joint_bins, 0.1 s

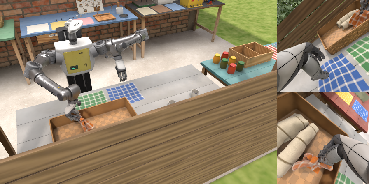R joints 102 42 -103 59 -72 86 -57, 725 -150 119, 0 42 -91, 0 -91 -42, 0, tips 17 39 135, 26 52 135, 9 54 136, -11 51 131. L joints 86 90 -64 130 -100 75 -116, 485 259 192, 0 0 -100, -100 -1 0, 49, tips 13 -18 134, 25 -83 136, 6 -84 135, -11 -84 131. Torso joints 566. Base. Camera 1845 -213 1188, -71 33 -62, 42 91 0

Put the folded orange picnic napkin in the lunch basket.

126 129 128 128 127 127 127 1 128 128 128 128 128 128 128 128 128 128 128 128 128 128 128 128 128 128 128 120 128 128 128 128 128 128 128 128 128 128 128 128 128 128 128 128
